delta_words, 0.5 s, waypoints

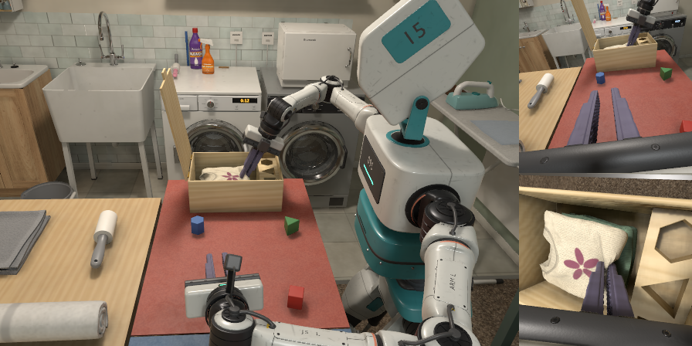R -28 689 1181, -41 91 -2, 91 41 7, 5. L -67 569 624, -17 31 94, 98 0 18, 20. Base. Camera 773, 2 50 87, 100 -3 0

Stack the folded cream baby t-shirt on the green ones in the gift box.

R down 3 away 1 tipright 1 open 20
